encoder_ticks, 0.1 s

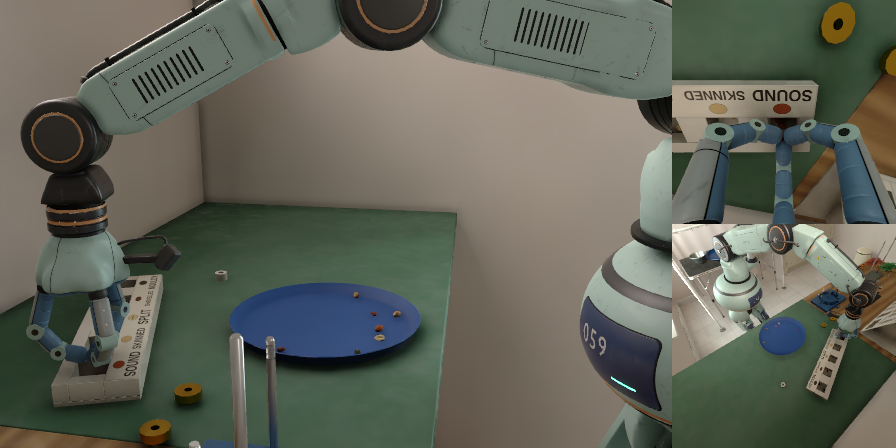R joints 6 63 48 1 61 -66, 661 -71 35, 1 1 -100, 51 86 1, 4, tips 0 -11 132, 8 4 132, -9 5 132. Torso joints 281. Base. Camera 523 631 363, -19 -95 -25, -98 20 0
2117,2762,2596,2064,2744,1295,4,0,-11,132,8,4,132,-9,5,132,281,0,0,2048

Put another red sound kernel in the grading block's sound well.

2117,2767,2595,2064,2740,1295,0,0,-9,130,7,2,131,-7,3,130,281,0,0,2048
